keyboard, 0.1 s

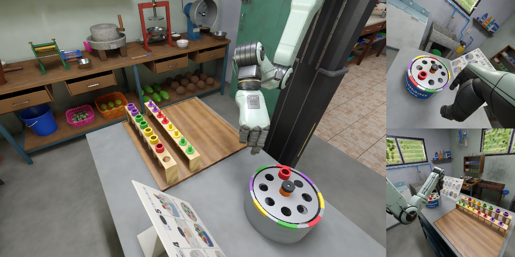R 183 435 439, 1 100 -1, 1 -1 -100, 31, tips 20 21 149, 19 91 150, 8 52 90, -13 48 79. Camera 648, 0 65 76, 100 0 0

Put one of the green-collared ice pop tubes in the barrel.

> a21 f1 w12 e2
